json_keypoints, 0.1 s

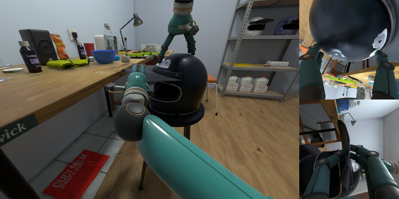R 587 -30 11, 98 -11 16, -17 -4 99, 0, tips 0 -11 144, 12 5 145, -12 4 145. L 671 -192 61, 40 -11 -91, -19 96 -20, 126, tips 0 75 146, 12 -75 146, -12 -74 147. Camera 176 -12 107, 89 -12 -44, -13 -99 0
{"right": {"points": [468.8, -17.1, -8.7, 588.2, -29.7, 0.7, 584.9, -30.5, 20.4], "thumb": [0.0, -10.7, 144.4], "index": [11.5, 5.0, 145.2], "middle": [-11.5, 4.2, 145.4]}, "left": {"points": [622.8, -179.1, 170.3, 657.2, -121.8, 46.7, 685.0, -262.3, 75.7], "thumb": [0.0, 75.1, 145.6], "index": [11.5, -75.2, 146.3], "middle": [-11.5, -74.2, 146.9]}}

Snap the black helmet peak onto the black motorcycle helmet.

{"right": {"points": [469.5, -17.5, -9.8, 588.9, -30.3, -1.1, 585.7, -31.1, 18.6], "thumb": [0.0, 17.3, 128.0], "index": [11.5, -17.2, 133.0], "middle": [-11.5, -19.5, 130.9]}, "left": {"points": [623.9, -176.7, 165.8, 658.9, -124.9, 42.6, 684.7, -256.5, 70.8], "thumb": [0.0, 72.6, 146.8], "index": [11.5, -68.3, 148.8], "middle": [-11.5, -74.1, 147.0]}}
